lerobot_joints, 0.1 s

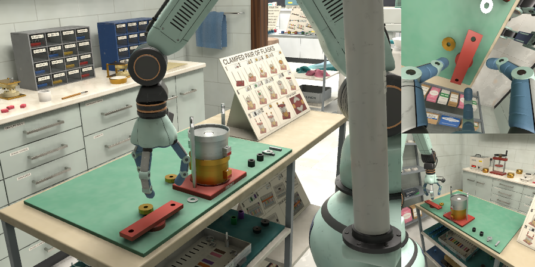R joints -34 18 117 -7 39 -132, 342 234 108, 1 -1 -100, -99 14 -1, 73, tips 0 -46 146, 38 22 146, -38 22 146. Torso joints 290. Base. Camera -246 839 499, 58 -75 -32, -80 -60 -4
{"j1.pos": -34.1, "j2.pos": 17.8, "j3.pos": 117.4, "j4.pos": -7.0, "j5.pos": 39.2, "j6.pos": -132.3, "grip.pos": 51, "thumb_x.pos": 0.0, "thumb_y.pos": -45.8, "thumb_z.pos": 146.3, "index_x.pos": 37.7, "index_y.pos": 21.6, "index_z.pos": 146.2, "middle_x.pos": -37.7, "middle_y.pos": 22.0, "middle_z.pos": 146.0, "t1.pos": 289.6, "forward.pos": 0.0, "left.pos": 0.0, "turn_left.pos": 0.0}

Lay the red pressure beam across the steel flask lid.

{"j1.pos": -35.2, "j2.pos": 22.0, "j3.pos": 117.7, "j4.pos": -7.9, "j5.pos": 34.6, "j6.pos": -138.2, "grip.pos": 52, "thumb_x.pos": 0.0, "thumb_y.pos": -45.2, "thumb_z.pos": 146.3, "index_x.pos": 38.9, "index_y.pos": 22.3, "index_z.pos": 146.3, "middle_x.pos": -38.6, "middle_y.pos": 22.7, "middle_z.pos": 146.0, "t1.pos": 289.6, "forward.pos": -0.1, "left.pos": 0.0, "turn_left.pos": 0.0}
